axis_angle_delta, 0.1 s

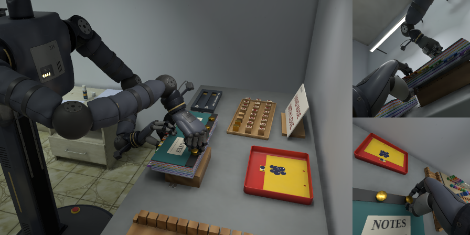R 620 10 891, 0 0 -100, 94 -35 0, 9, tips 15 30 124, 15 64 125, 7 44 63, -10 41 57, -21 41 52. L 501 117 848, 98 3 -19, -19 0 -98, 35, tips 15 -23 124, 23 -73 125, 6 -72 124, -11 -43 56, -22 -42 51. Base. Camera 854 -806 1433, -30 84 -45, 94 33 -2

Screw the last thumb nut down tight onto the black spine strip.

right position: 0.0 0.0 0.0; rotation: -0.05 0.07 -1.00 6.0; gripper: 0.0; thumb: 0.3 1.6 -0.5; index: 0.3 -1.6 -0.5; middle: 0.0 0.1 -0.1; ring: -0.1 0.1 -0.1; little: 0.0 0.1 0.0
left position: 0.1 0.0 0.0; rotation: -0.42 0.91 0.00 0.5; gripper: 2.0; thumb: 0.7 -5.0 -2.7; index: -0.2 2.5 -0.8; middle: -0.1 2.3 -0.9; ring: 0.0 0.0 0.0; little: 0.1 0.1 0.1
base: 0.0 0.0 0.0
